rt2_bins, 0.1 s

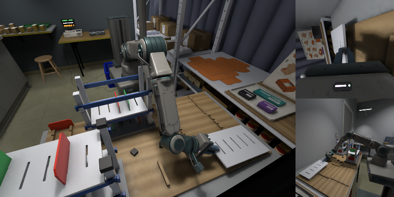R 721 114 877, 26 84 -48, -6 -48 -88, 14. Base. Camera 881 -273 1420, -70 33 -63, 44 90 -1

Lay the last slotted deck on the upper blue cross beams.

0 128 129 134 131 128 128 255 128 128 128
